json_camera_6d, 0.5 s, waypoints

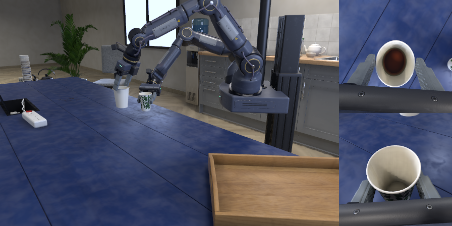R -124 -63 1379, -21 66 -72, -97 -6 23, 58. L -212 -120 1178, -38 80 46, 46 -26 85, 65. Camera 1172, -1 -96 -29
{"right": {"position": [-0.124, -0.063, 1.379], "rotation": [-0.104, -0.749, -0.654, -0.972, -0.063, 0.227], "gripper": 0.058}, "left": {"position": [-0.212, -0.120, 1.178], "rotation": [-0.801, -0.533, 0.272, 0.462, -0.262, 0.848], "gripper": 0.065}}

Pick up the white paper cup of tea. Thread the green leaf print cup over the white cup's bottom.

{"right": {"position": [-0.089, -0.043, 1.309], "rotation": [0.006, -0.745, -0.667, -0.999, 0.018, -0.029], "gripper": 0.057}, "left": {"position": [-0.122, -0.176, 1.211], "rotation": [-0.612, -0.606, 0.508, 0.735, -0.200, 0.648], "gripper": 0.064}}
